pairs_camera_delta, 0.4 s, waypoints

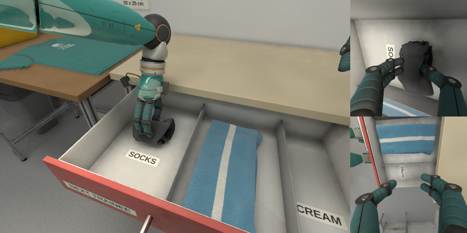R 241 -55 210, -1 76 65, 35 -60 72, 51, tips 0 -34 146, 12 34 147, -12 33 147. L -69 31 465, -10 91 40, 33 -35 88, 33, tips 0 32 145, 12 -17 147, -12 -18 147. Base. Head 20 40. Camera 1039, 0 -77 -64

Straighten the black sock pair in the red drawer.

R: position x=+0 y=+0 z=+0 rotation rx=-0.3 ry=-0.6 rz=-0.5 grip=+1 index index_x=+0 index_y=+0 index_z=+0 middle middle_x=+0 middle_y=+0 middle_z=+1 | L: position x=-1 y=+0 z=+0 rotation rx=-0.1 ry=+0.4 rz=+0.2 grip=+18 thumb thumb_x=+0 thumb_y=+2 thumb_z=+0 index index_x=+0 index_y=-17 index_z=+0 middle middle_x=+0 middle_y=-15 middle_z=+0 | base forward=+0 left=+0 turn_left=+0.0
